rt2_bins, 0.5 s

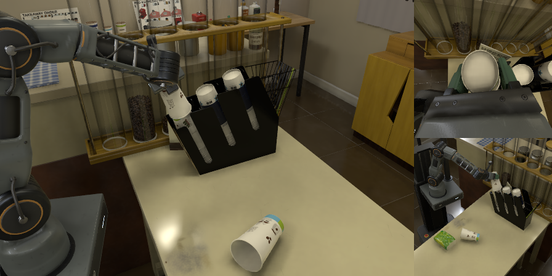R 383 378 1191, -3 85 -53, 90 25 35, 57. Base. Camera 394 -539 1567, 10 84 -54, 99 -14 -3

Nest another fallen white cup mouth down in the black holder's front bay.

0 148 134 71 128 128 128 104 128 128 128
